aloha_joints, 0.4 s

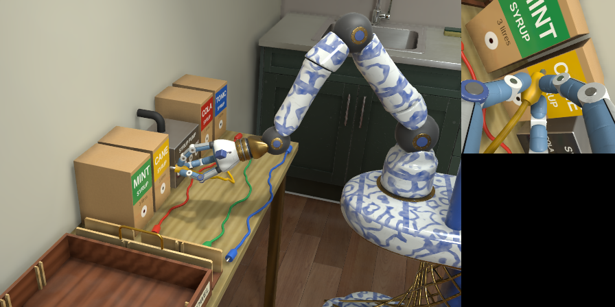R joints -13 32 14 121 12 -46 47, 639 233 150, 91 29 -31, 41 -78 47, 14, tips 0 -17 146, 9 4 145, -15 9 146. Torso joints 470. Camera 213 1365 838, 23 -85 -47, -96 -27 2
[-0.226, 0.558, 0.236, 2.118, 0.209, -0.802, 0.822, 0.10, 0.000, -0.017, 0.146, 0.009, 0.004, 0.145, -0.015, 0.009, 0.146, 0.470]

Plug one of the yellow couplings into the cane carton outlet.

[-0.415, 0.713, 0.158, 1.957, 0.825, -0.834, 0.588, 0.00, 0.000, -0.002, 0.138, -0.004, -0.003, 0.136, 0.000, -0.003, 0.135, 0.470]
